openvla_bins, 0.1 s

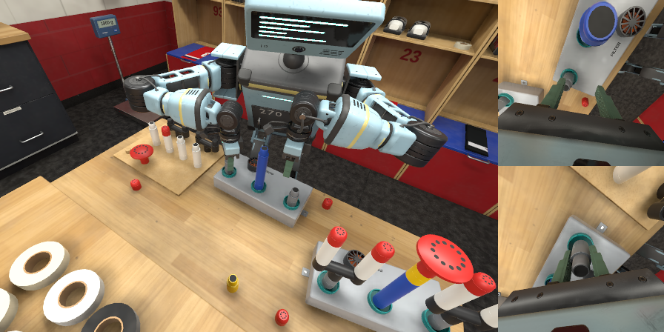R -73 -8 862, -7 71 70, -24 -69 68, 32. L 128 2 742, -7 72 69, 34 -64 69, 57. Base. Camera 705, 7 -72 -70

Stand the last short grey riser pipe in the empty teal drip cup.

128 130 130 128 128 128 61 128 128 128 128 128 128 132 128 128 128
